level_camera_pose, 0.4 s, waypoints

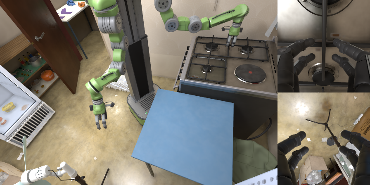R -351 771 426, -10 93 -36, 21 -33 -92, 69, tips 18 -43 147, 18 42 147, -18 42 147, -18 -42 147. L 631 772 1056, 1 100 -2, 39 1 92, 35, tips 19 26 147, 18 -26 146, -18 -26 147, -18 26 146. Base. Camera 1659, -12 76 63, 99 16 0
R412693357490593464521467408069t500500500i500500500m500500500r500500500 L658693514501600498539501592035t500500500i500500500m500500500r500500500 B500500500

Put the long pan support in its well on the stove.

R412693357490593464521467408070t500499499 L651680501510600497548498588071t500520500i500480500m500480500r500520500
